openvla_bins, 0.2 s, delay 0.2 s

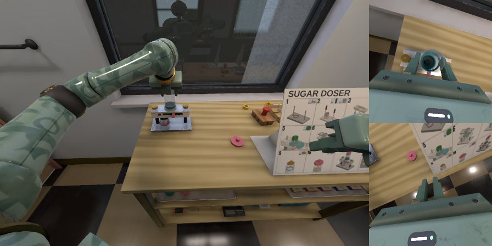R 307 53 274, 8 33 94, 98 14 -14, 14. L -66 -129 532, -2 23 97, 100 -3 3, 48. Base. Camera 439, 0 -75 -66

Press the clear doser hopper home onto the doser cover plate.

128 128 128 128 128 128 33 128 128 128 128 128 128 89 128 128 128
